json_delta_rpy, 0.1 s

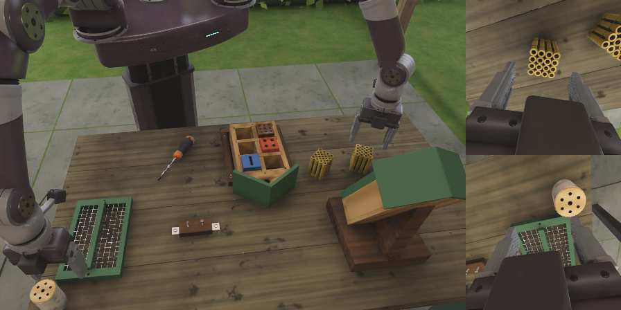R 472 -462 119, 0 1 -100, -48 -88 -1, 77. L 513 365 114, 0 -1 -100, -77 -64 1, 78. Base. Camera 911 -325 763, -60 36 -71, 52 86 0

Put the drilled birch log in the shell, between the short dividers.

{"right": {"position": {"x": -1.5, "y": -13.5, "z": -2.1}, "rotation": {"roll": 0.0, "pitch": 0.0, "yaw": -0.7}}}
